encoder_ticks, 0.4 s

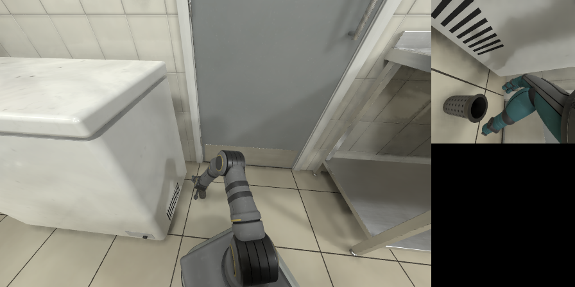R joints 18 68 21 97 24 -30 -75, 566 -10 171, 16 -39 -91, 92 39 0, 78, tips 12 -6 104, 18 84 105, 3 85 105. Torso joints 28. Base. Camera 17 123 1008, 68 -31 -66, -42 -91 0
2248,2820,2288,3147,2323,1710,1197,78,12,-6,104,18,84,105,3,85,105,28,0,0,2048

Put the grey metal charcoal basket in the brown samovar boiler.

2260,2876,2286,3108,2281,1703,1210,78,12,-6,104,18,85,105,3,85,105,28,0,0,2048
